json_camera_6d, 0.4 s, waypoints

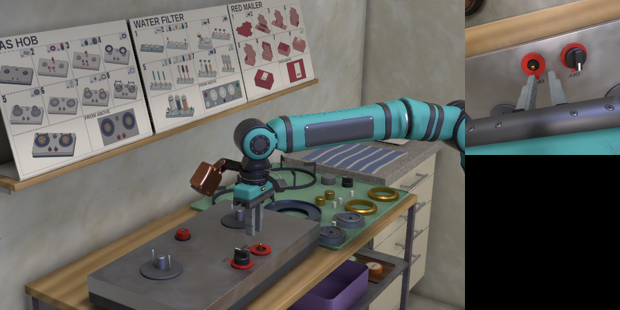R 51 176 1638, 0 95 31, -56 26 -79, 21. Camera 831, 0 -95 -31
{"arm": {"position": [0.051, 0.176, 1.638], "rotation": [0.831, 0.172, -0.528, -0.556, 0.262, -0.789], "gripper": 0.021}}

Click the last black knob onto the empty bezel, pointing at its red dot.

{"arm": {"position": [0.129, 0.148, 1.788], "rotation": [0.822, 0.178, -0.541, -0.569, 0.264, -0.779], "gripper": 0.021}}
